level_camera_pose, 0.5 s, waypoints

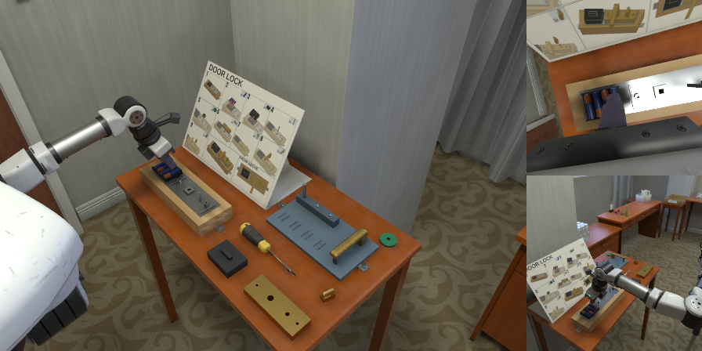R -295 772 959, 26 94 22, 66 0 -75, 0. Base. Camera 865, -2 65 76, 100 4 0
R426693490526594522566500425000 B500500500

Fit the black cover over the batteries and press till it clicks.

R427691488525594523566501425040
